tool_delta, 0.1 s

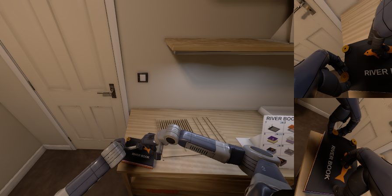R 5 600 325, 0 100 0, -89 0 46, 51, tips 15 14 124, 23 80 125, 7 80 125, -10 40 66, -22 39 59. L -135 597 312, 0 100 0, 24 0 -97, 20, tips 15 -29 125, 24 -64 126, 7 -64 126, -10 -40 66, -22 -39 60. Base. Camera 665, 0 57 82, 100 0 0

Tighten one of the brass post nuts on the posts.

R500498508501500500504t500497501i500500500m500502501r500500500l500500500 L500500500500500500483t501483494i499507497m499509496r500500498l501500498 B500500500
